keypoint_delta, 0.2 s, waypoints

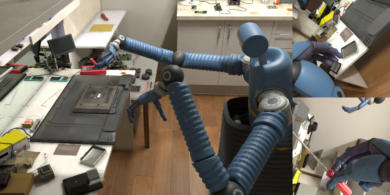R -296 708 1530, -76 35 -54, 50 -22 -84, 16, tips 15 27 144, 24 58 142, 6 57 142, -10 36 58. L -10 729 1028, 0 100 0, 99 0 -10, 116, tips 15 27 139, 23 -111 142, 6 -111 142, -10 -112 137. Camera 952, -1 52 85, 100 3 0

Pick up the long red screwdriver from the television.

R501511486507462467496471496t501511500i499495498m500494497r500499500 L500500500
